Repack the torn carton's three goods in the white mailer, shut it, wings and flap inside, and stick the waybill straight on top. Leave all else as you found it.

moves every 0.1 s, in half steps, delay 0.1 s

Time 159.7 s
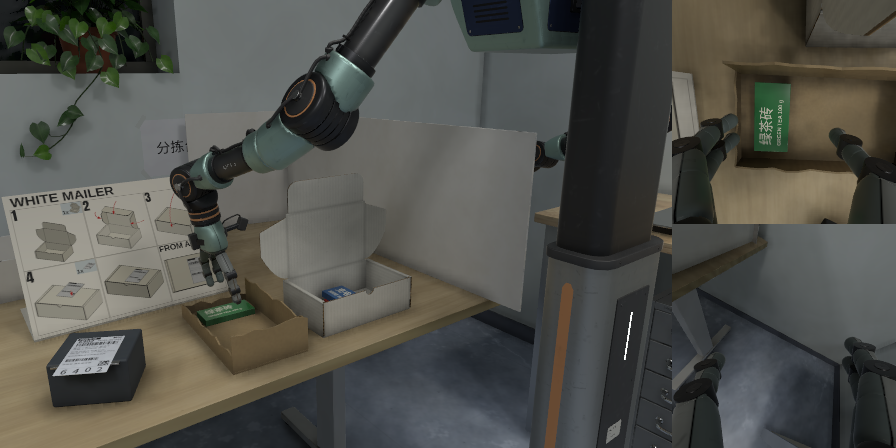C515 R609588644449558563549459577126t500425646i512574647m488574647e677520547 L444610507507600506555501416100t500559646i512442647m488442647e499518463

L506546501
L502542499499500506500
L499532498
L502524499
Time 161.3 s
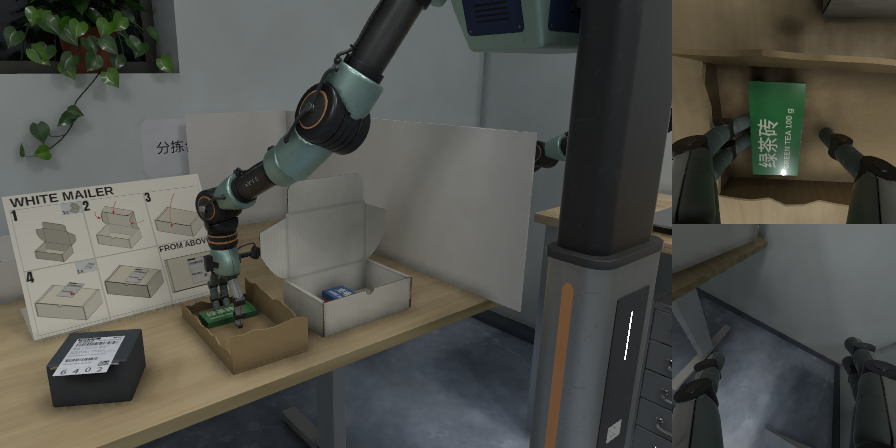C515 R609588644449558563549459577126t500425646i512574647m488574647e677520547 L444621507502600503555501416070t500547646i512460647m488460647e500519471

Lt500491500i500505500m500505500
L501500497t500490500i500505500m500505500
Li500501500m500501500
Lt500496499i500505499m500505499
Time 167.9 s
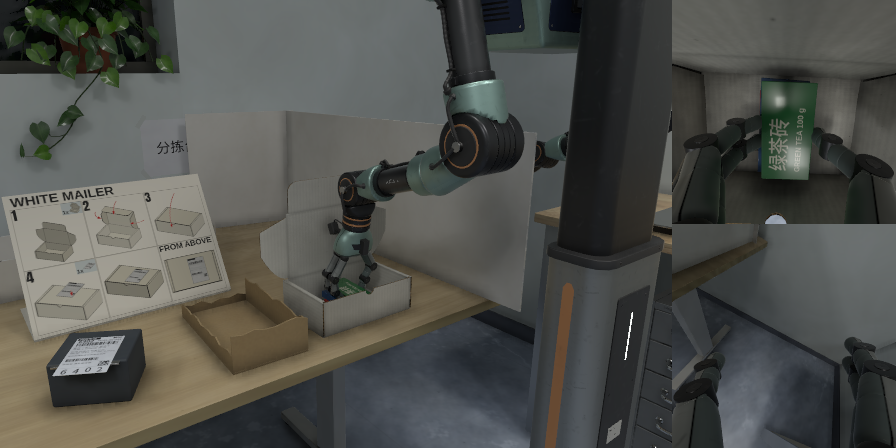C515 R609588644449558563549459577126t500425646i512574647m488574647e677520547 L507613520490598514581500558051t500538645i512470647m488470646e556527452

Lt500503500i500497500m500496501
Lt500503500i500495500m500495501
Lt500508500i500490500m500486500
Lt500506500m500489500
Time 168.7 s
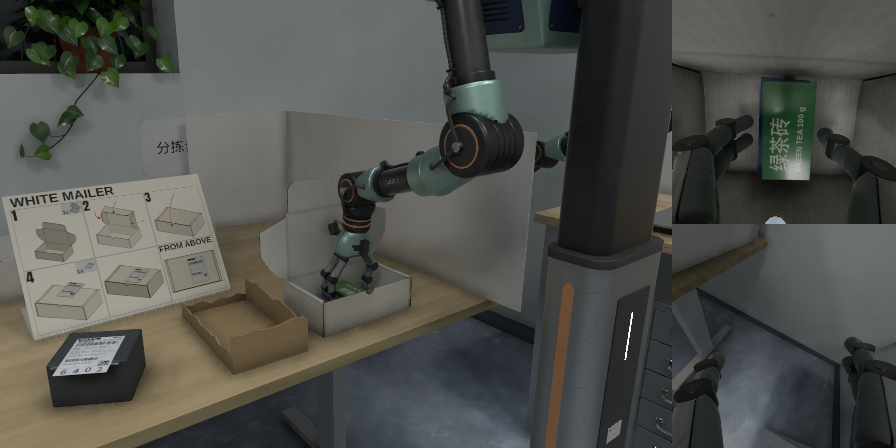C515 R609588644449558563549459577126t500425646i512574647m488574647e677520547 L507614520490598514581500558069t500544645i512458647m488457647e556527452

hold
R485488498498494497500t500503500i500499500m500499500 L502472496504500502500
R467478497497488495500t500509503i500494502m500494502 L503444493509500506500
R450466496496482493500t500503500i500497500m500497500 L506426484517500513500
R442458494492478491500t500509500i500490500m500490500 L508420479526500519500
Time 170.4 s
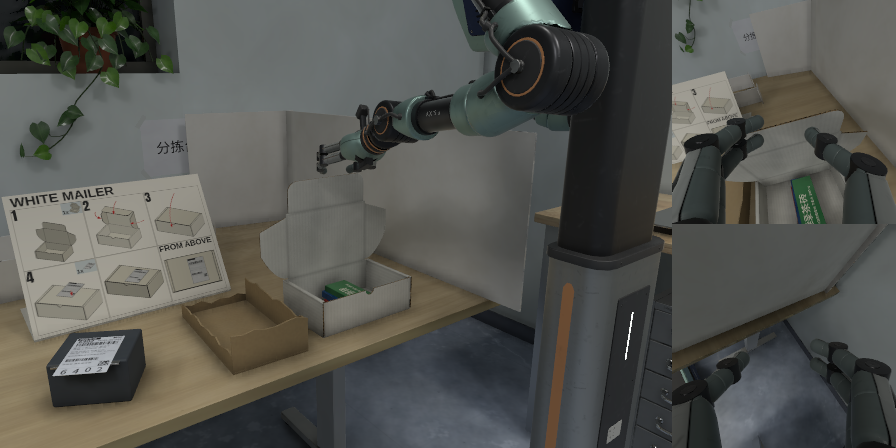C515 R564555641434573516490470595061t500455646i512533647m488533647e647524569 L500544530457541580590526535040t500529645i512472646m488472647e558506415

R444446493495478503500t500511500i500488500m500488500 L440486595478522509500t500498500i500503500m500503500
R444444493495478503500t500512500i500494500m500494500 L438502596467524507500t500496500i500504500m500505500
R442444491495478503500t500512500i500495500m500495500 L436516597461524506500i500504501m500504501
R442444491495478503500t500512500 L437526595457526503500t500496500i500504500m500505500
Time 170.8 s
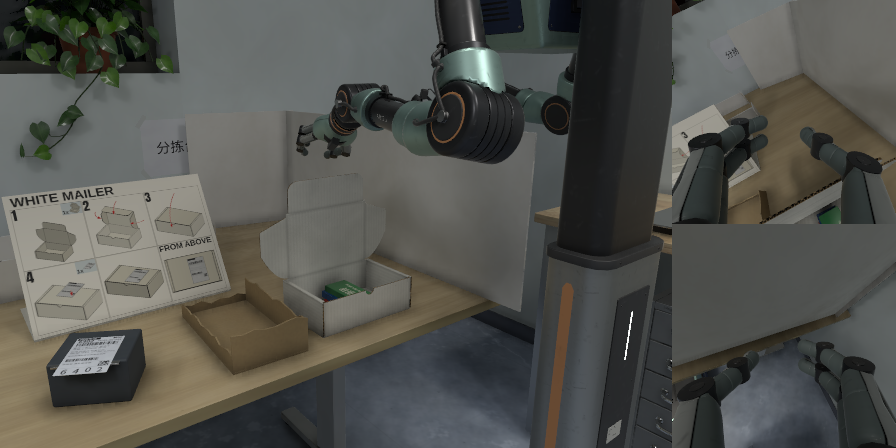C515 R550542640431572501473474593035t500470646i512522647m488522647e634521576 L485543553468555577592539511031t500525645i512476646m488476647e540524438

R446444489494478506500t500507498i500492498m500492498 L438534589457528503500t500499500i500501500m500501500
R448440488494480506500t500515495i500486496m500486496 L438538585459530502500t500493498i500505498m500506498
R449438487495480508500t500503499i500498499m500498499 L437544583460532504500t500498501i500502500m500501500
R449440487494480509500t500509498i500497499m500497499 L439546579464534506500t500497499i500503499m500504499
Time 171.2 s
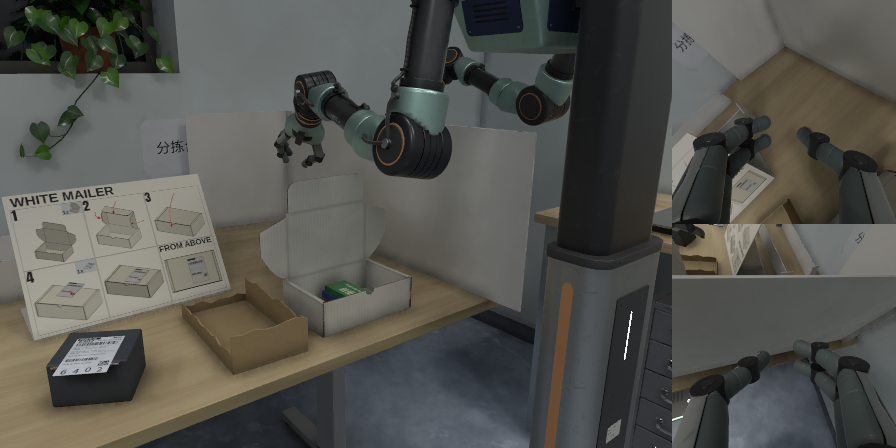C515 R539532638429570489462476589015t500481643i512513645m488513645e622516583 L474551570480573565590540483024t500521644i512479646m488480646e526529470

R452440488494482509500t500496502i500508502m500508502 L441550578466536510500t500501501i500500501m500499501
R458446489494484506500t500497502 L445548570471534514500
R467456490496486505500 L460536556478530514500
R480468491496490505500 L476522537486522511500
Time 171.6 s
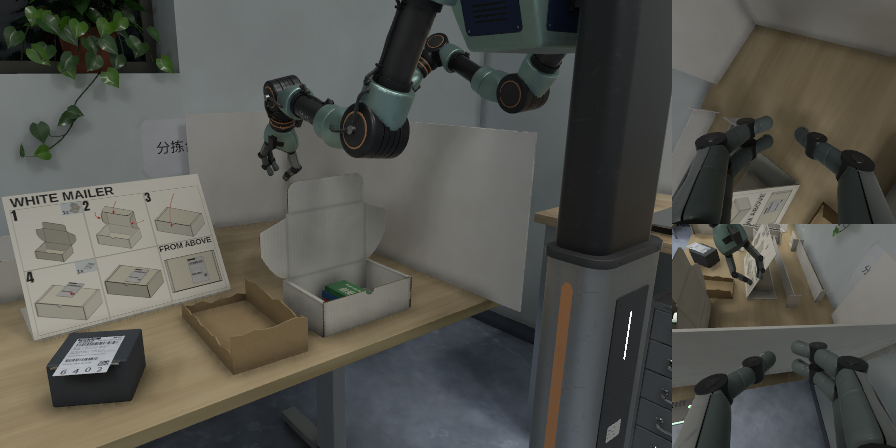C515 R529520636428565477452477585021t500480645i512518646m488518646e613509588 L462562586488586550579539452023t500521645i512480646m488480647e516522494

R493482493 L491510515493510507500
hold
R502496496
L501498497500500500500
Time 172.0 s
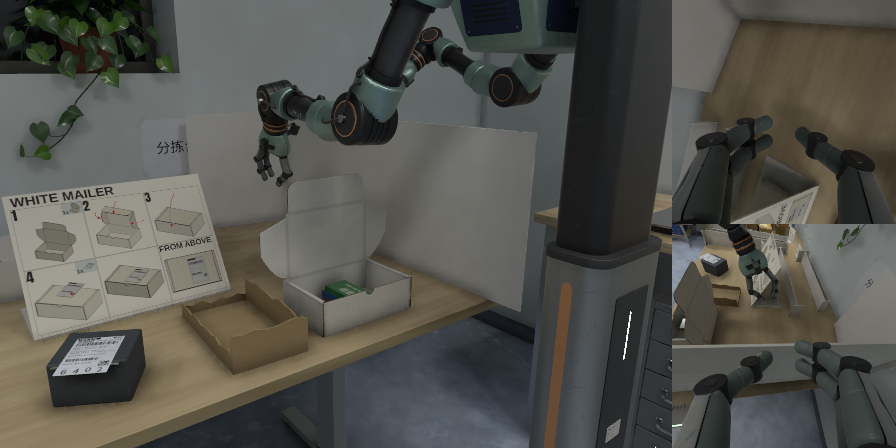C515 R527517635427564474450477583023t500479645i512520646m488520646e612508588 L460564589488588547573540445024t500521645i512480647m488480647e515521498

hold
hold
hold
B496504500
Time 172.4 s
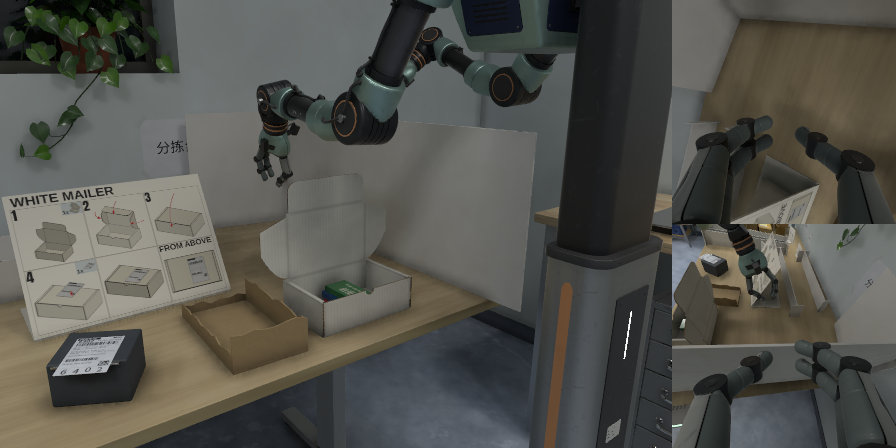C515 R527518635427564474450477584023t500479645i512520646m488520646e612508588 L460565589488588547573539444024t500521645i512480647m488480647e514520498

B489510499
B481518499
B474526499
B467533498
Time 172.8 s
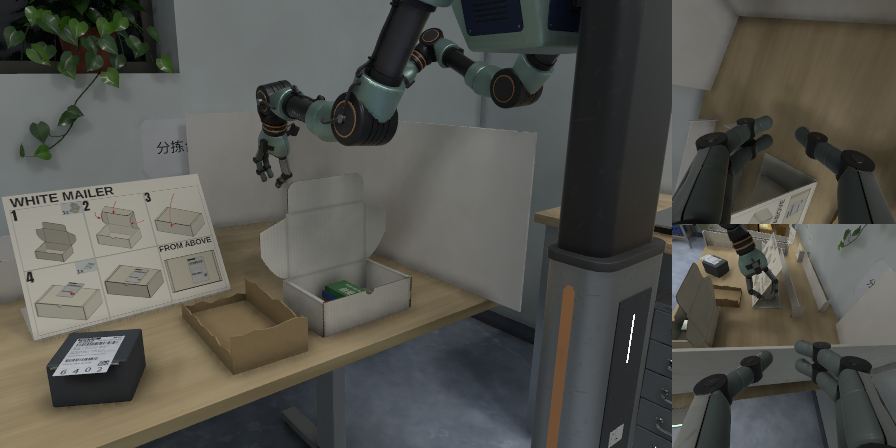C515 R527518627427563474450478584023t500479645i512520646m488520646e611508579 L459564581488588546573539444024t500521645i512480647m488480647e513521488

B461538497
B456543497
B454545497
B451549497
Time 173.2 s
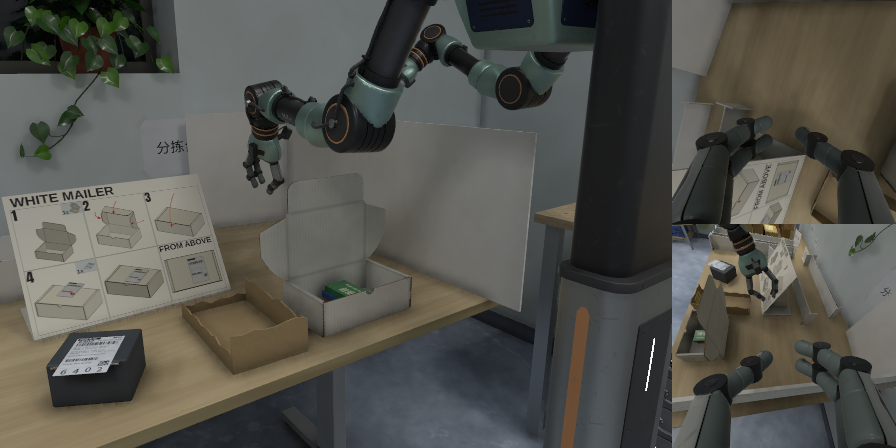C515 R524517605427564474451477584023t500479645i512520646m488520646e607508554 L456564560489588547573539444024t500521645i512480647m488480647e509521465

B450550497
B452548497
B454545498
B456543498
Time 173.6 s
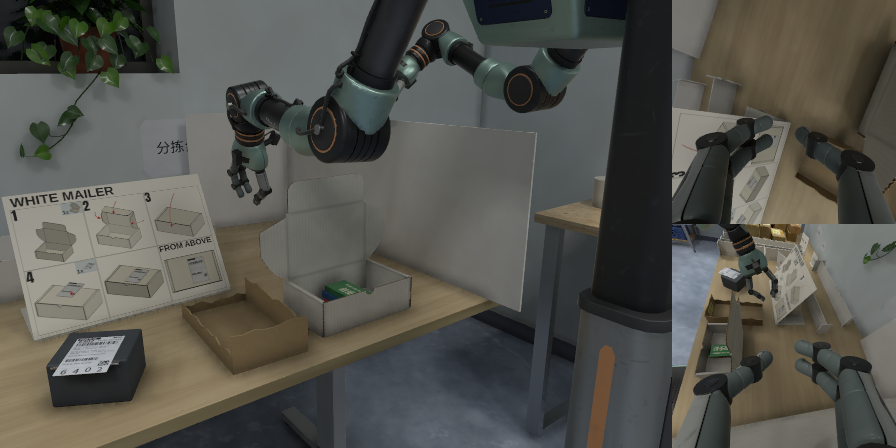C515 R520517577427564475451477584023t500479645i512520646m488520646e603508526 L452564532489588547572539443024t500521645i512480647m488480647e504520437

B460540498
B466534498
B473527498
B479521498
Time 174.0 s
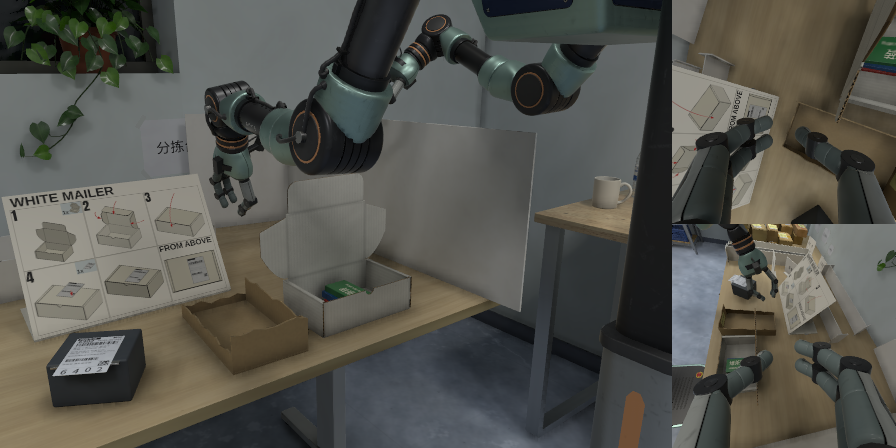C515 R516517553427564476452477585023t500479645i512520646m488520646e600508505 L448564509490588547572539443024t500521645i512480647m488480647e500520417

B487513499
hold
hold
hold
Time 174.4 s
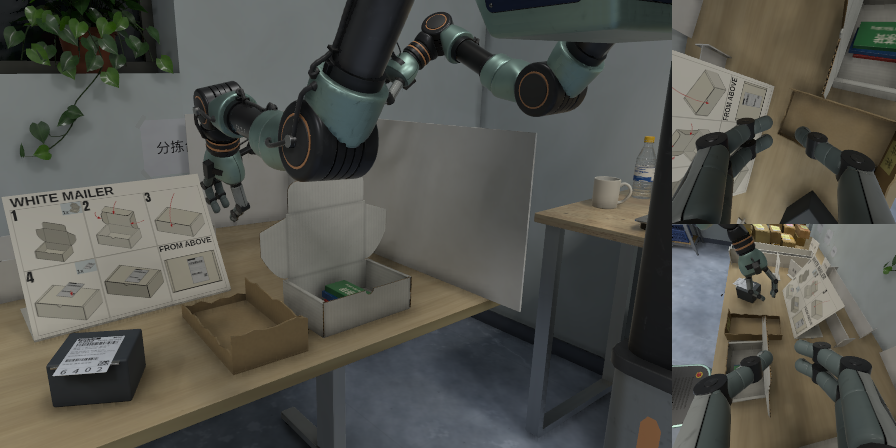C515 R516517548427564476452477585023t500479645i512520646m488520646e599508500 L447564504490588547572539443024t500521645i512480647m488480647e500520413

R500522500504498500500 L516492514500504500500 B499501500
R495544492510496496500 L531486518500508500500
R487564482514496496500 L547482525498514497500
R482574478517496496500 L558486527496518493500
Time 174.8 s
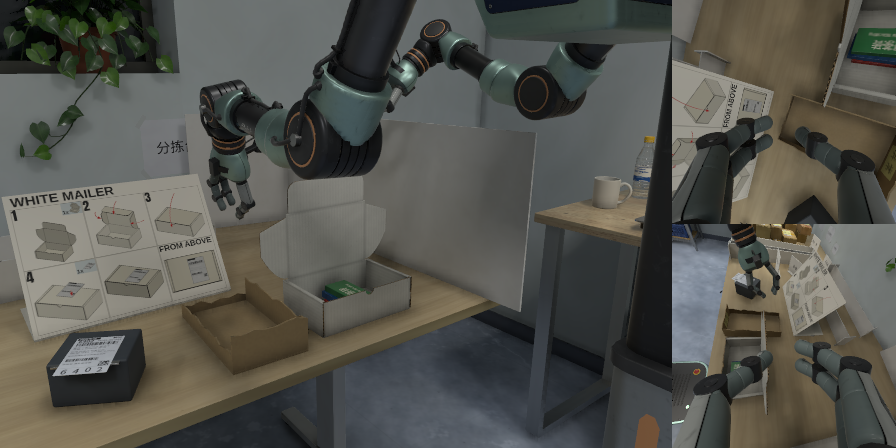C515 R514526548429566478450473582023t500479645i512520646m488520646e598510497 L453563509493588547569538438024t500521645i512480647m488480647e502520416

R478582476518494498500 L563498524493518493500
R477576475518494498500 L560514512490514495500
R481562477515496498500 L542524502491510496500
R484544482512496500500 L523526499493506497500
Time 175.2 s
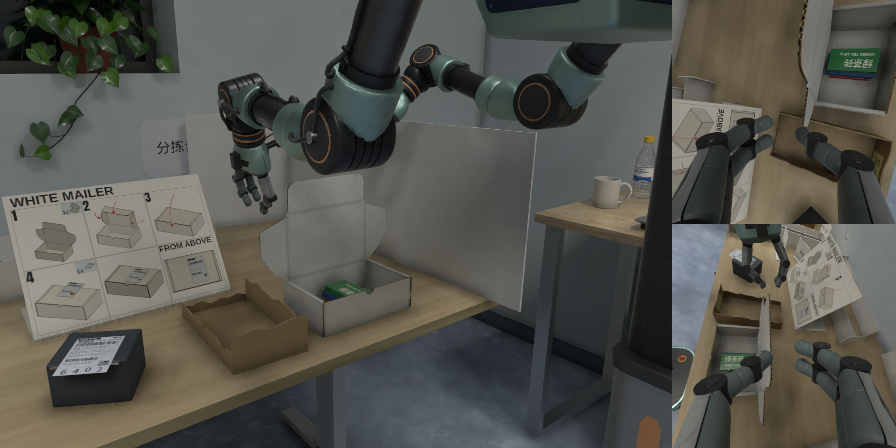C515 R510542544431570483446465577023t500479645i512520646m488520646e595514489 L465565512501591542563531429024t500521645i512480647m488480647e507519420

R492520491507498500500 L508516497
hold
R502498499
hold
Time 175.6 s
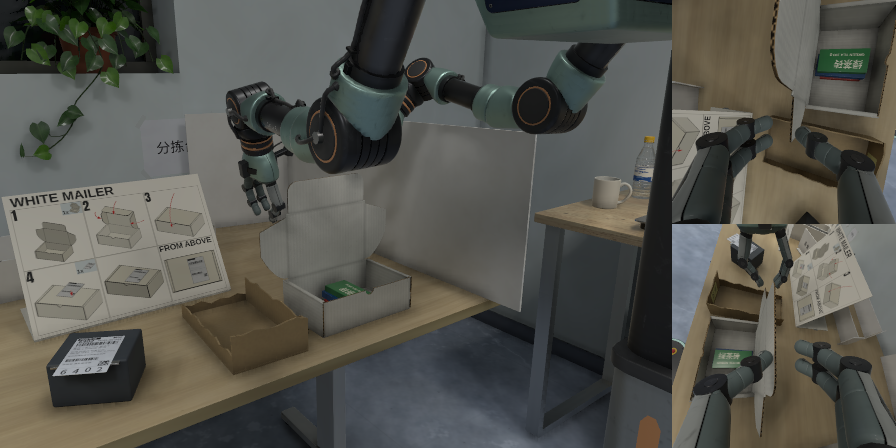C515 R508545543431570484445463575023t500479645i512520646m488520646e594515487 L465567512502591541563530428024t500521645i512480647m488480647e507519421

hold
hold
R503496498 L502496499
R503494498
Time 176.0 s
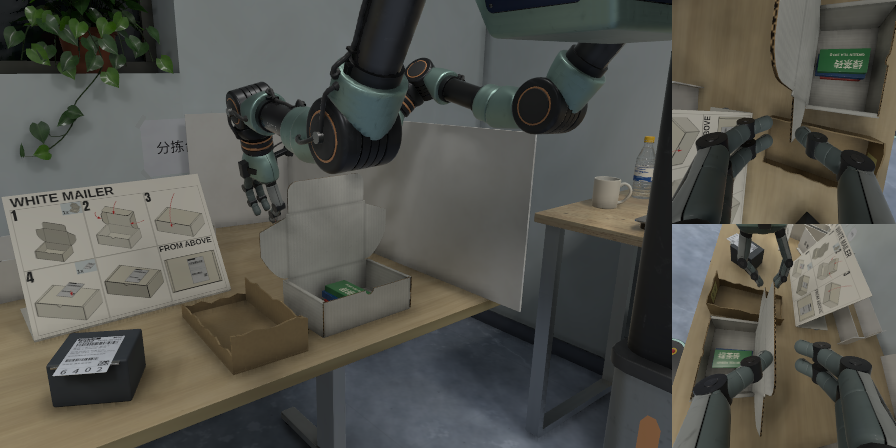C515 R508545543431570484445463575023t500479645i512520646m488520646e594515487 L465567512502591541563530428024t500521645i512480647m488480647e507519421

hold
hold
hold
R501510497499500498500
R501526497495500496500
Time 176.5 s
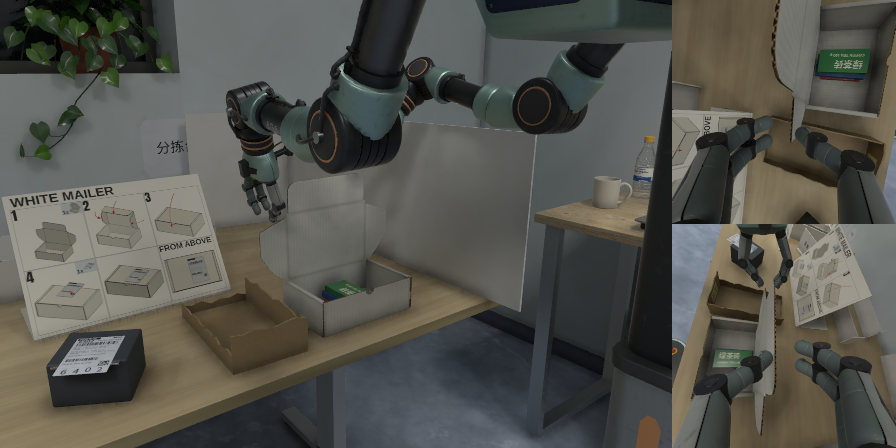C515 R509546543431571484445463575023t500479645i512520646m488520646e594515487 L466567512502591541563530428024t500521645i512480647m488480647e507519421

R501542497491500494500
R502548499491500494500 L502498499
R503544501492500495500
R502532499495500496500t500504500i500497500m500497500
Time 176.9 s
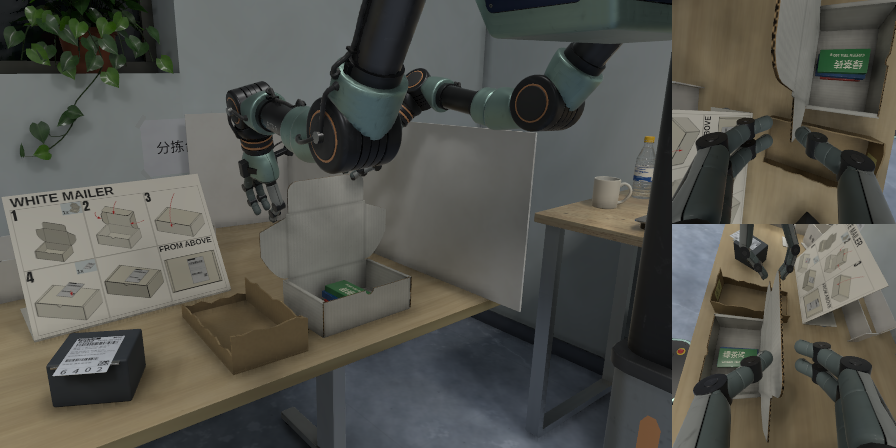C515 R508554543434572480444470577023t500479645i512520646m488520646e594513490 L466567512502591541563530428024t500521645i512480647m488480647e507519421

R502516499498500497500t500505500i500496500m500496500
R501502497499500498500i500496500m500496500
Rt500505500i500496500m500496500
Rt500505500i500496500m500496500
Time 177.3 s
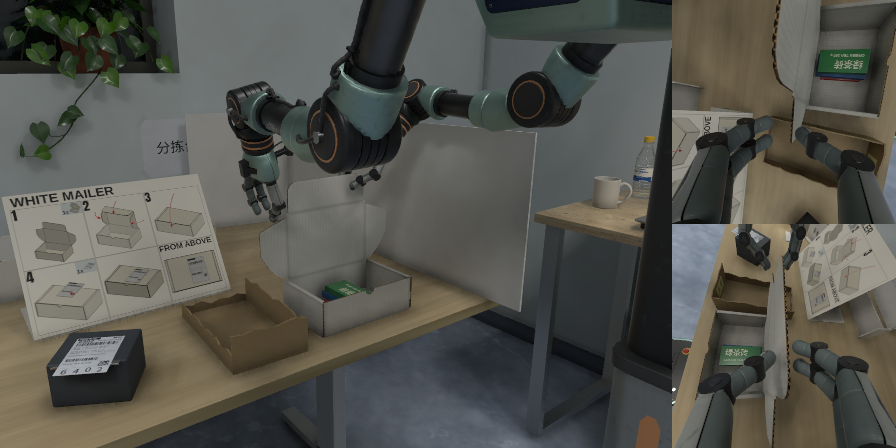C515 R509558543435573478443473578014t500484645i512516646m488516646e593512490 L466567512502591541563530428024t500521645i512480647m488480647e507519421

Rt500505500i500496500m500496500
Rt500505500i500496500m500496500
Rt500505500i500496500m500496500
Rt500505500i500496500m500496500
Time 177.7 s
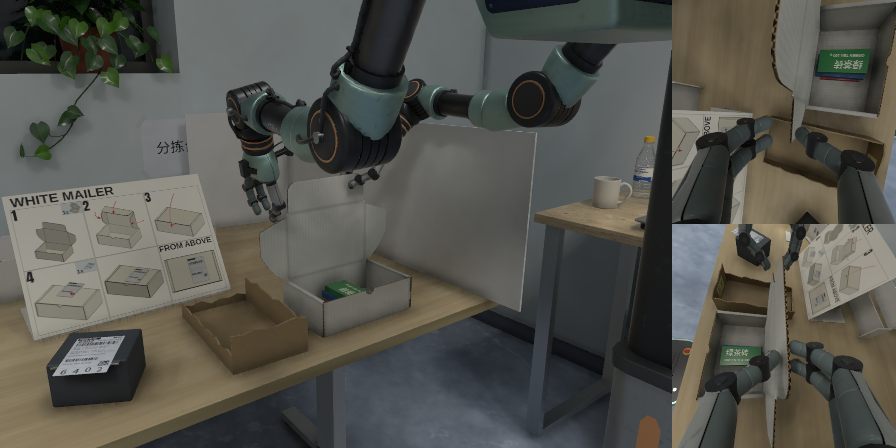C515 R509558543435573478443473578004t500490645i512511646m488511646e593512490 L466567512502591541563530428024t500521645i512480647m488480647e507519421

Rt500501500i500495500m500496500
Rt500499500i500501500m500496500
Ri500500499m500495500
Rt500506498i500495498m500498499
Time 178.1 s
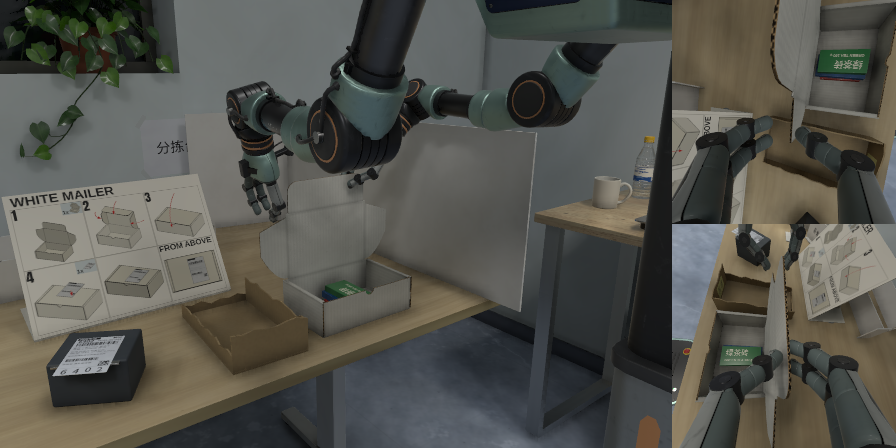C515 R509557543435573478443473578002t500490646i512511647m488508646e593512490 L466567512502591541563530428024t500521645i512480647m488480647e507519421

Rt500517492i500487495m500491495
Rt500525486i500480491m500484491
Rt500526484i500478489m500482490
R502498499501500502500
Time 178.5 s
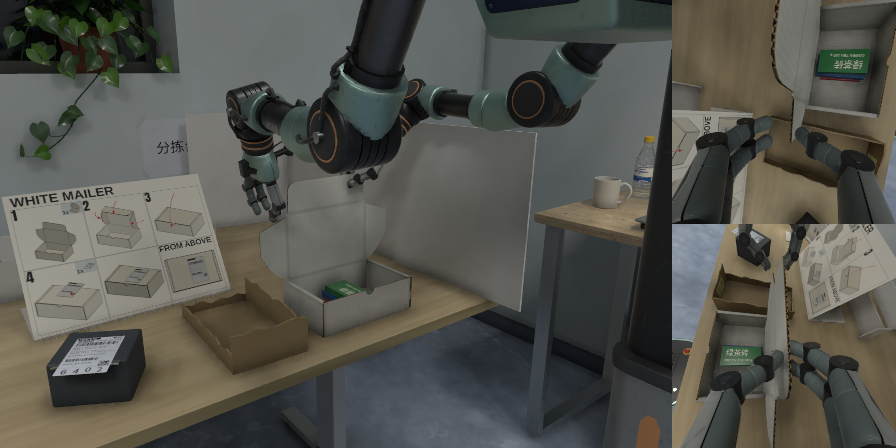C515 R508558543435573478443473578000t500493645i512510646m488506645e593512490 L466567512502591541563530428024t500521645i512480647m488480647e507519421

R502500496510500508500t500524485
R504504495519500514500
R506508491522500517500
R508514490525500517500
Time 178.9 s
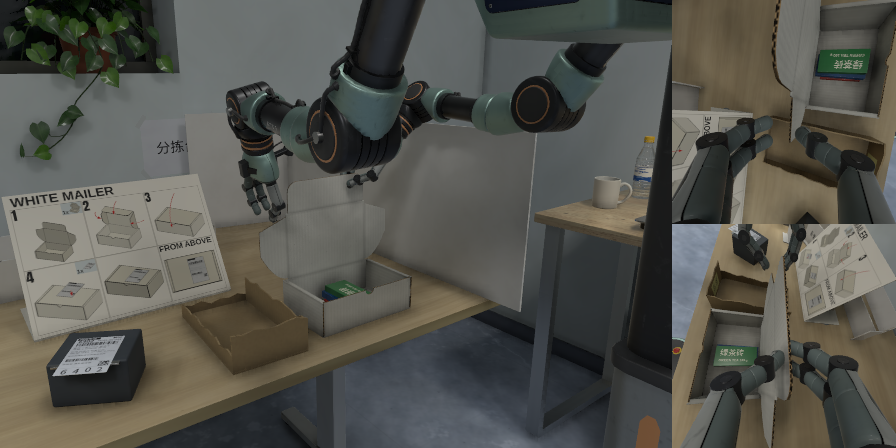C515 R509558543430570484446463575000t500493644i512510646m488506645e596517485 L466567512502591541563530428024t500521645i512480647m488480647e507519421

R508518490530500521500
R508522490535500525500t500523486i500476488
R508524490539500528500
R510528489539500528500
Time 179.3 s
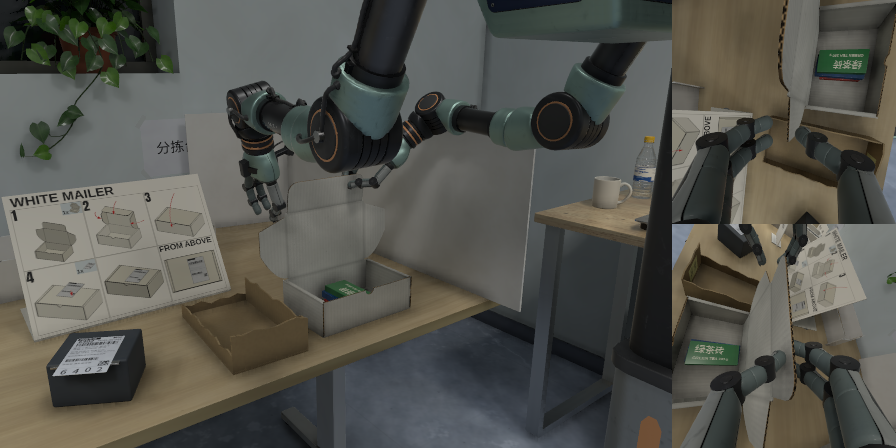C515 R509559541418557502456435562000t500495644i512513647m488506645e603523475 L466567512502591541563530428024t500521645i512480647m488480647e507518421

R510532486539500528500t500521488i500473487
R510534486538500526500
R512536485537500524500
R513536483533500522500
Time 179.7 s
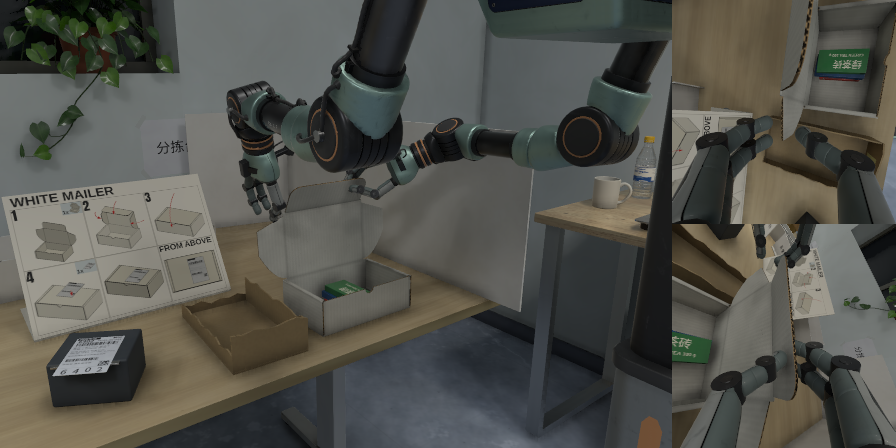C515 R511562540409540514470415544000t500495644i512512647m488507646e609527467 L466567512502591541563530428024t500521645i512480647m488480647e507518421

R514534481530500521500
R516534480529500520500
R514532481527500516500
R514532481524500516500t500517491i500483492m500485493
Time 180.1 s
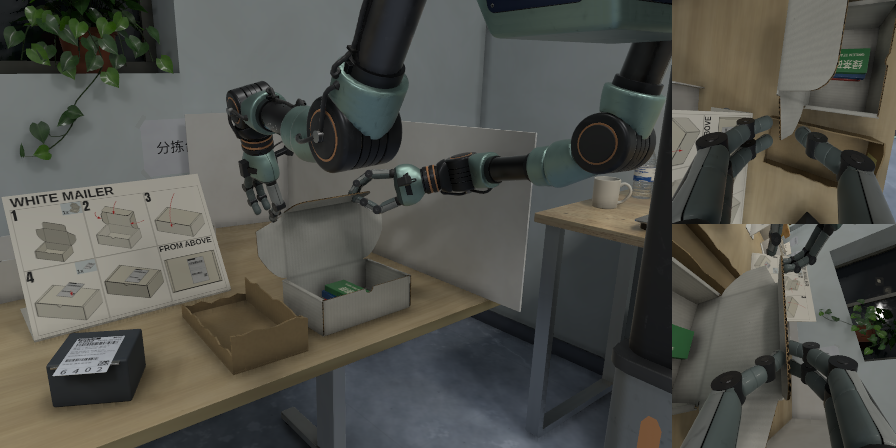C515 R513568536404520521485403521000t500494644i512508646m488507646e612528463 L466567512502591541563530428024t500521645i512480647m488480647e507519421

R510530486517500513500t500506497i500495498m500494498
R510532489513500509500t500499500i500502501m500501500
R506532491t500498500i500503501m500501500
R505532492t500497499i500505500m500501499
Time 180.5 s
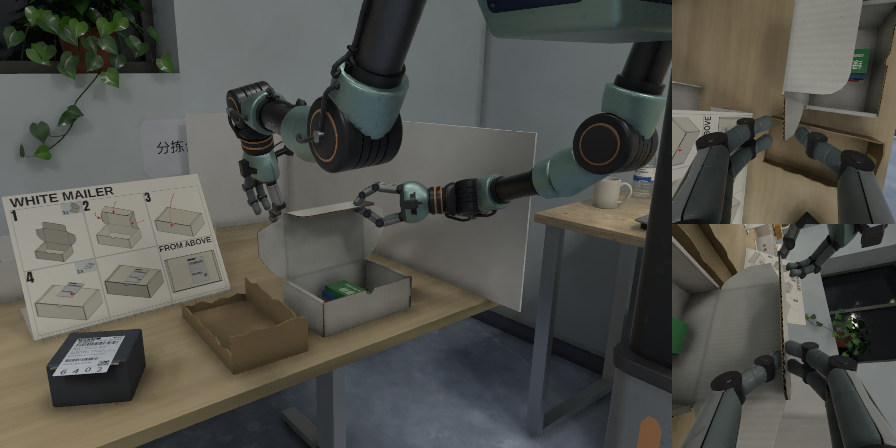C515 R515573534403510522492401511002t500492645i512510647m488512647e612528464 L466567512502591541563530428024t500521645i512480647m488480647e507519421

R503530493t500496500i500505500m500500499
R503528493t500490501i500509500m500504499
R502526496496500498500t500490501i500507500m500503498
R501528497494500494500i500504500m500501498
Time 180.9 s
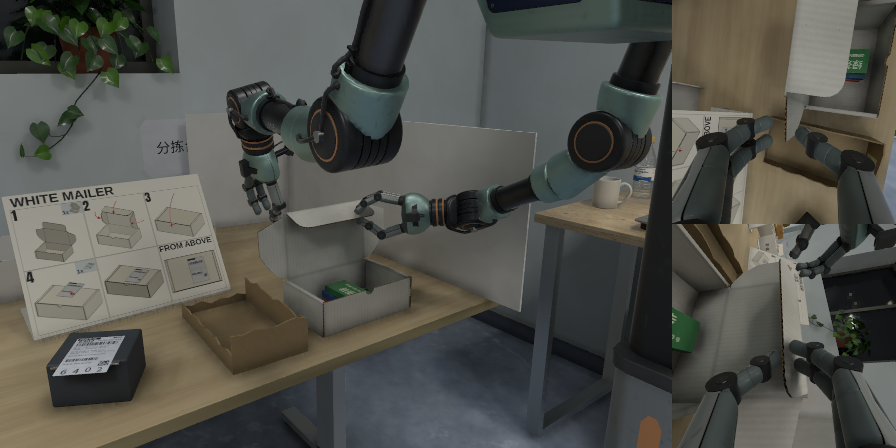C515 R516577534403510523492401511015t500486645i512516647m488521648e611527467 L466567512502591541563530428024t500521645i512480647m488480647e507519421

R499524498491500494500t500496500
R499518498491500494500t500498500m500493498
R501512497494500494500m500489498
Rm500487497
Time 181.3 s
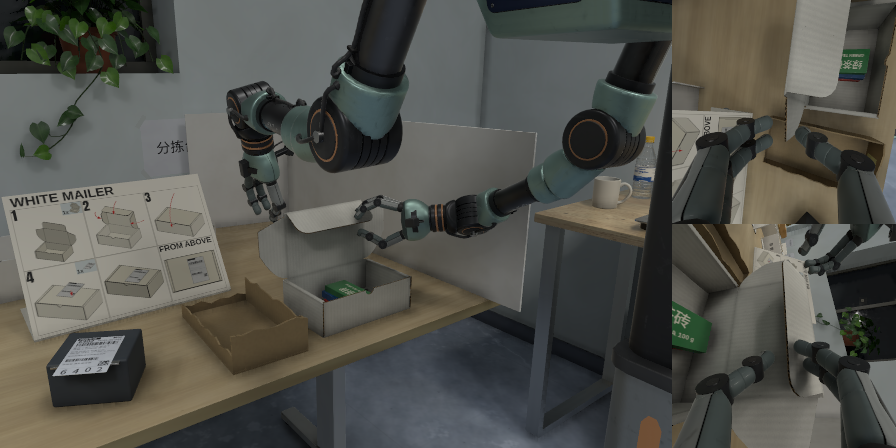C515 R515581534404515522489402516026t500480645i512519647m488529648e610527468 L466567512502591541563530428024t500521645i512480647m488480647e507519421

Rm500485497
Rm500483496
Rm500482496
Rm500483496
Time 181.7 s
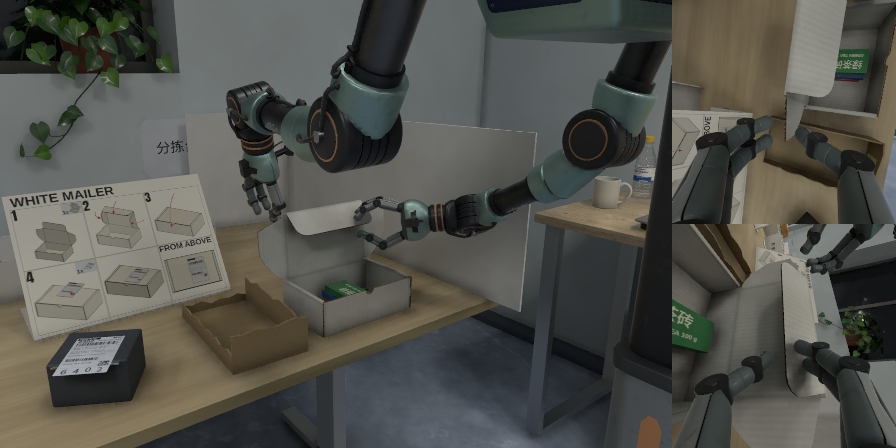C515 R515581534404515522488402516024t500480645i512519647m488523647e610527468 L466567512502591541563530428024t500521645i512480647m488480647e507519421

Rm500486496
Rm500488497
hold
Rm500493498
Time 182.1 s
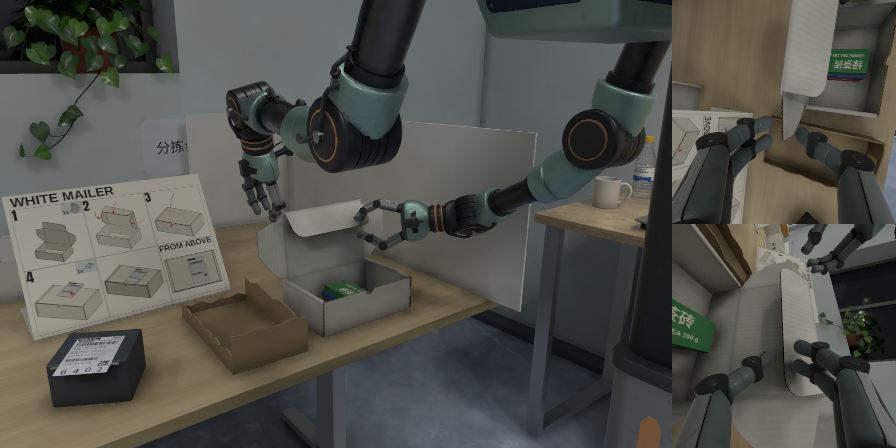C515 R515582534404515522488402516019t500480645i512519647m488515645e610527468 L466567512502591541563530428024t500521645i512480647m488480647e507519421

Rm500495499
R502500496m500496499
R507484489492500495500m500497499
R512466481487500491500m500499499
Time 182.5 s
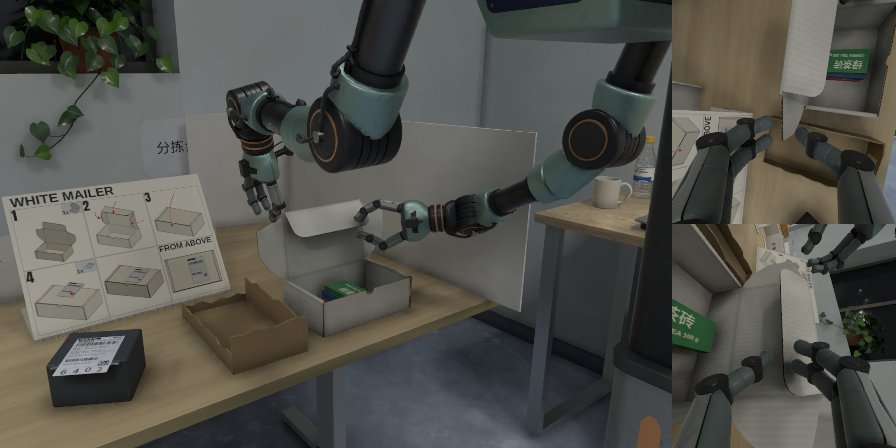C515 R516581534404516522488402517019t500480645i512519647m488514645e611528465 L466567512502591541563530428024t500521645i512480647m488480647e507519421

R518452472486500490500m500499500
R524444466483500487500m500501500
R529440460479500485500m500502501
R533438455477500482500m500503501
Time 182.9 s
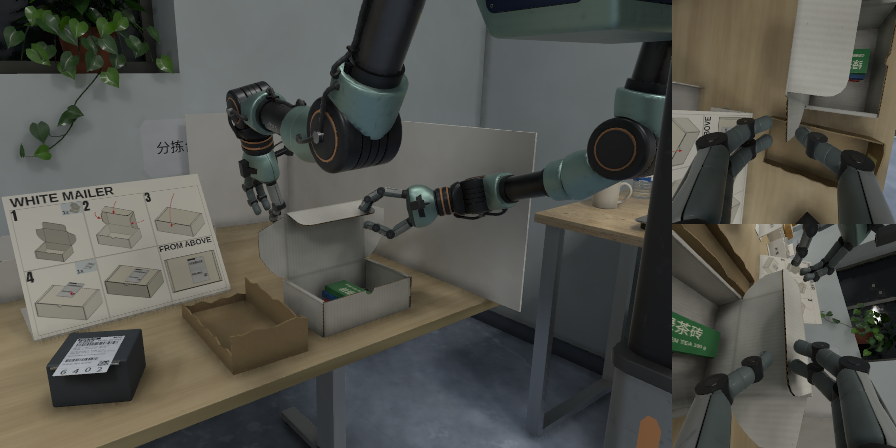C515 R520572528406527520479406528019t500480645i512519647m488514645e619530453 L466567512502591541563530428024t500521645i512480647m488480647e507519421

R533444470477500475500m500504501
R529452493478500469500t500499500i500501500m500504501
R525464524479502463500
R524474546480506458500
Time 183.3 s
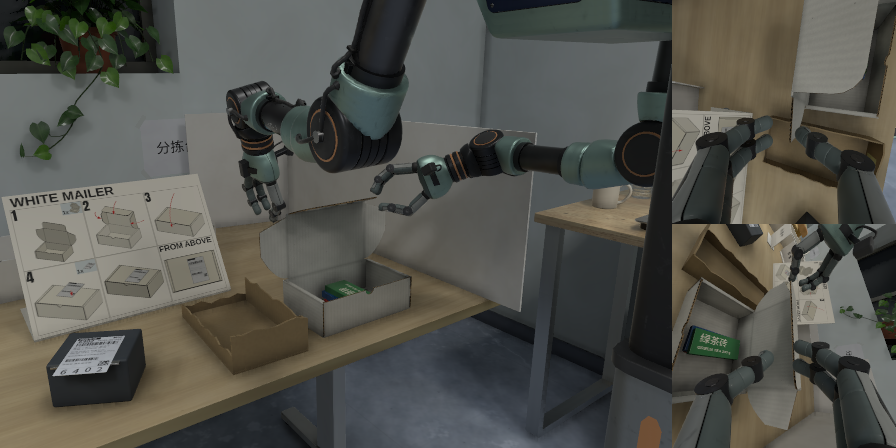C515 R526561523413547514462418543022t500480645i512519647m488518646e621530451 L466567512502591541563530428024t500521645i512480647m488480647e507519421

R526486564479512456500
R528498574476518458500m500501500
R516510577476522463500
R499518577478526465500
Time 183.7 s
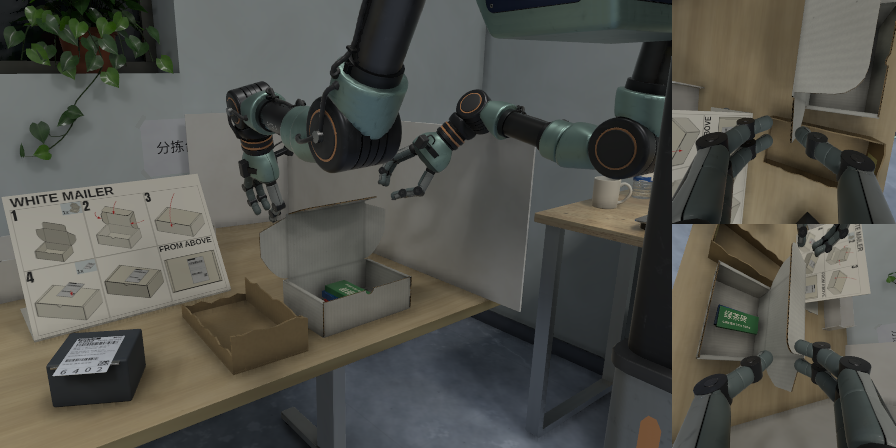C515 R532560538433573511446441560023t500479645i512520647m488519647e614528468 L465567512502591541563530428024t500521645i512480647m488480647e507519421

R485522569479528466500
R476522560482528469500
R477518546488524474500 L501498497
R483510530493516481500
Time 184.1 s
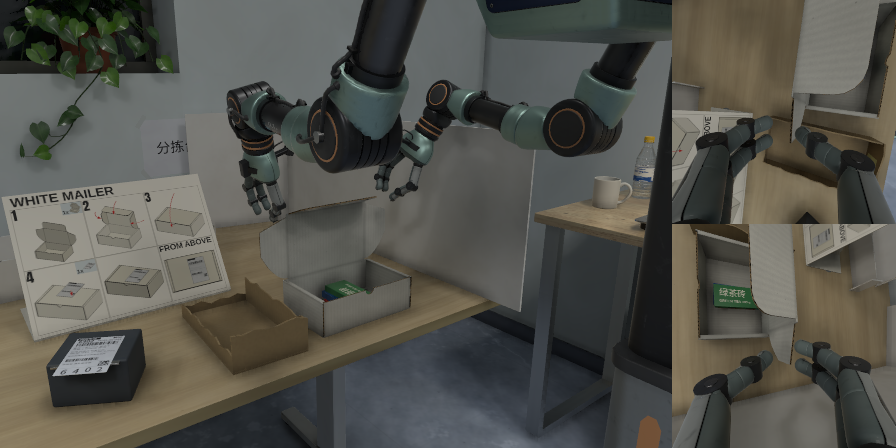C515 R529566552453588510448464578023t500479645i512520647m488520647e600520481 L466567512502591541563530428024t500521645i512480647m488480647e507519421

R492504514497510488500
hold
hold
hold
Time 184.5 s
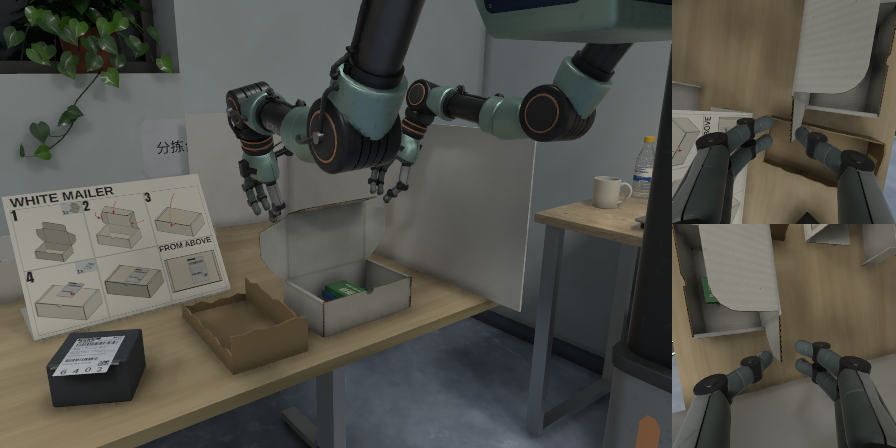C515 R528567555461591510451470582023t500479645i512520647m488520647e597518484 L466567512502591541563530428024t500521645i512480647m488480647e507519421

R500512500 L502512499
R498528501 L500528500
R499544503 L501544497
R499552503 L501552497
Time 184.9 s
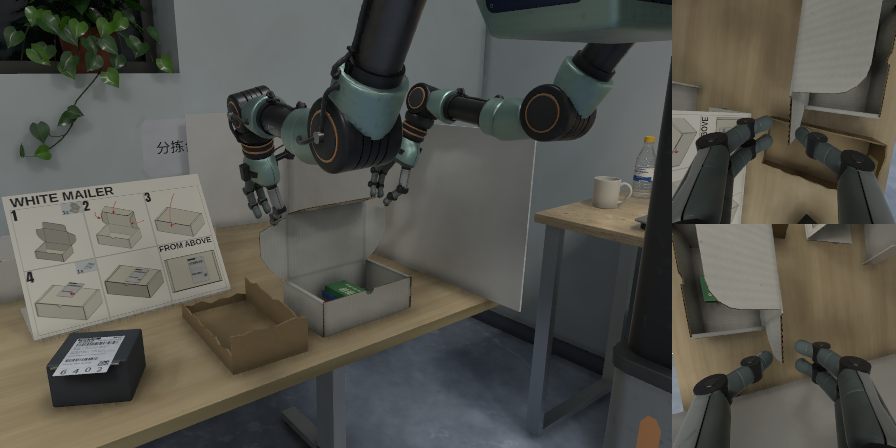C515 R528571556461591510451469581023t500479645i512520647m488520647e597517484 L466571512502591540563530428024t500521645i512480647m488480647e507519421

R498548501 L502548496
R500536500499502503500t500504500i500496500m500496500 L502536499t500497500i500504500m500505500
R500516500t500505500i500495500m500495500 L502518499t500496500i500505500
Ri500495500 Lt500496500i500505500m500506500
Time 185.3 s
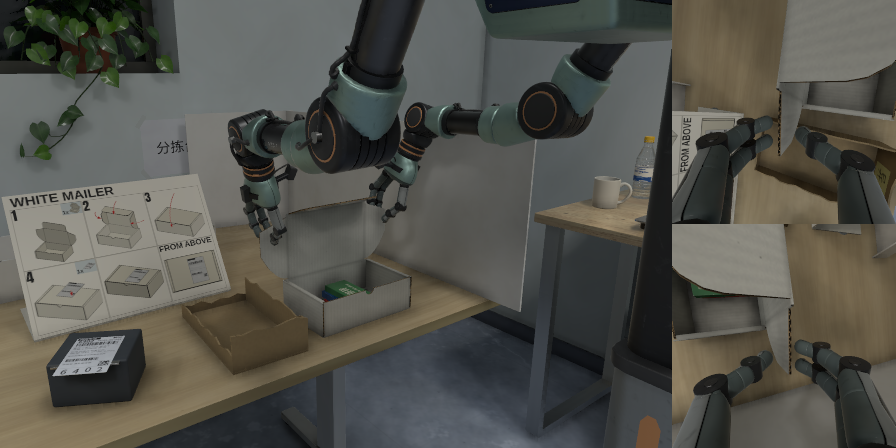C515 R527581556460591510452470582020t500481645i512518647m488518647e597517486 L466581512502591540563530428021t500520645i512481647m488482647e507519421

R501496497t500505500i500495500m500495500 Lt500496500i500505500m500506500
Rt500505500i500495500m500495500 Lt500496500i500505500m500506500
Rt500505500i500495500m500495500 Lt500496500i500505500m500506500
Rt500505500i500495500m500495500 Lt500496501i500505500m500506500
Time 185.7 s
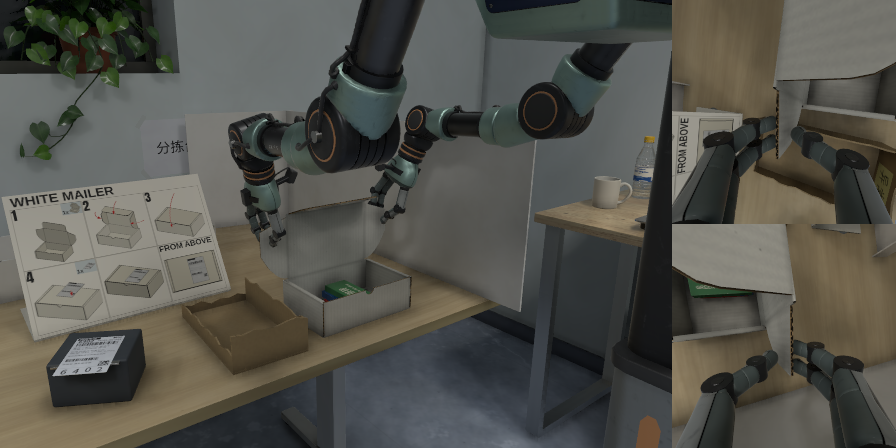C515 R527581556460591510452469582009t500487645i512512647m488512647e597517485 L466581512502591541563530428010t500515645i512487647m488488647e507519421

Rt500505500i500495500m500495500 Lt500496501i500505500m500506500
Rt500505500i500495500m500495500 Lt500495500i500505500m500505500
Rt500501500i500495500m500495500 Lt500494500i500505500
Rt500506497i500495498m500495498 Lt500495498i500502499m500504498
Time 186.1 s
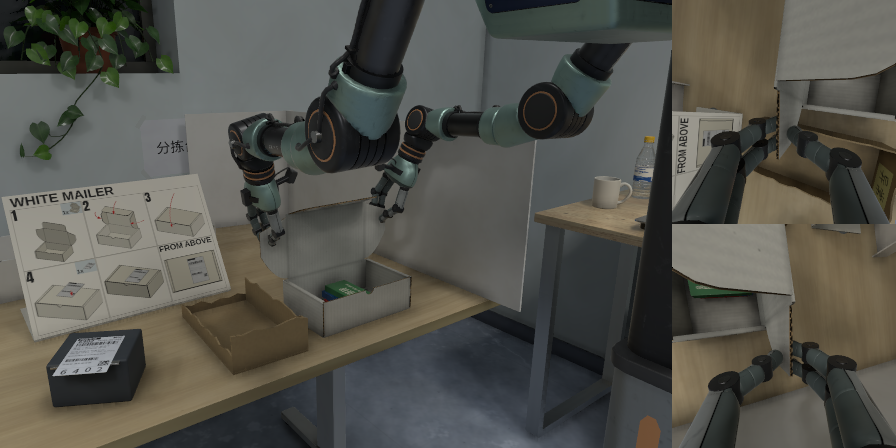C515 R527581556460591510452469582001t500491646i512509647m488509647e597517485 L466581512502591541563530428001t500511646i512492647m488493648e507519421

Rt500513493i500490495m500490495 L501498497t500489494i500507496m500510495
Rt500519489i500486492m500487492 Lt500483490i500512493m500515492
Rt500518490m500487493 Lt500481489i500513493m500516491
R502498499500502500500t500518491i500486493m500486494 L501496497502498499500t500482490i500513494m500516492
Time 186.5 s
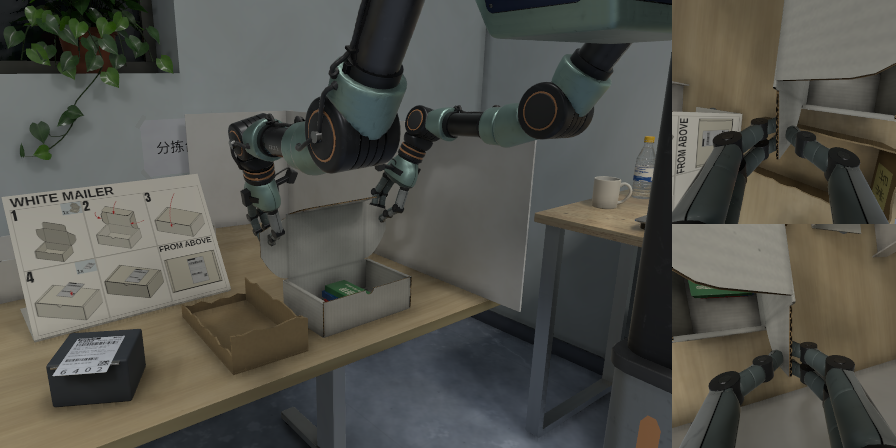C515 R527581556460591510452469582000t500492644i512507646m488507646e597517485 L466581512502591540563530428000t500509645i512494646m488494647e507519421

R502496496494518502500m500486494 L502496496501484494500t500482491
R503496493487534506500 L504496495501466487500
R504498491484542508500m500485493 L507496493503458482500
R505498490484544508500 L510496494504456481500
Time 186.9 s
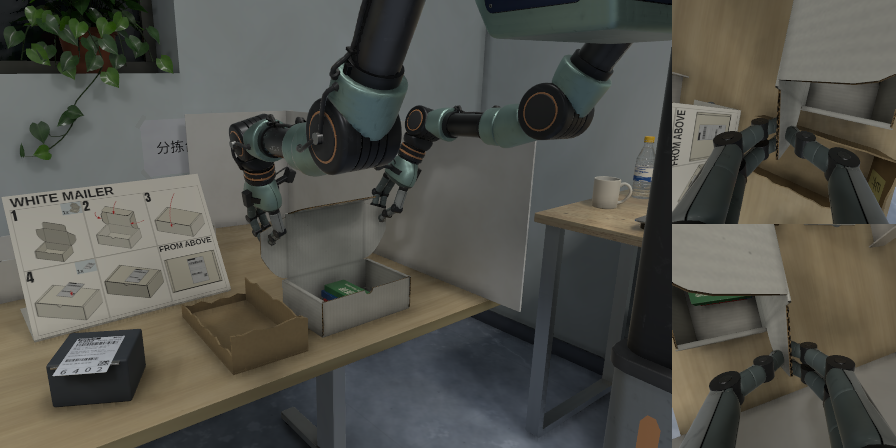C515 R527581556459591511470475592000t500492645i512506646m488508647e597518484 L466581511502591542578525442000t500509645i512494646m488494647e508520420

R505498485482544509500 L512496493504456481500
R505498482481544512500 L515498490506456480500
R506498480482544513500 L519498488508456479500
R507498477481544515500 L520498487509456477500i500510495m500518492
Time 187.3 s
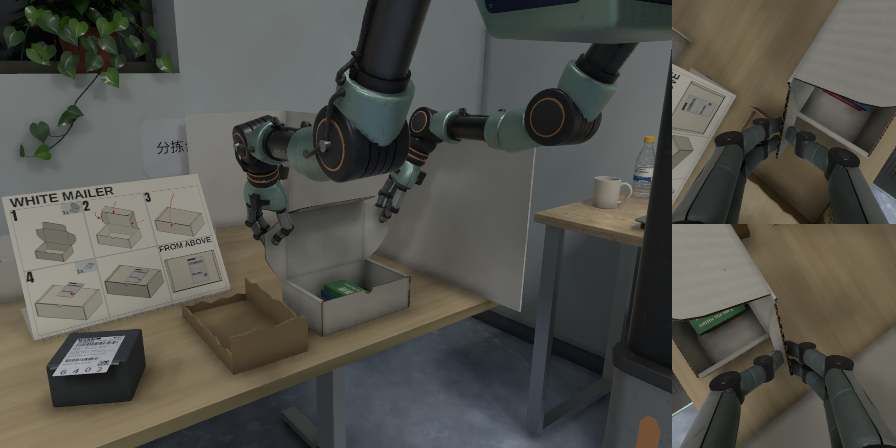C515 R528581553457589514502486599000t500492645i512505646m488509647e600521480 L469581510501589545595514470000t500509645i512495646m488493647e511522416

R506498475480542517500i500488494m500482492 L521498489512458478500
R504498476481540519500 L524498489512460478500
R503500475482538521500 L526500488514462477500
R502500473482536521500 L525500491516464476500
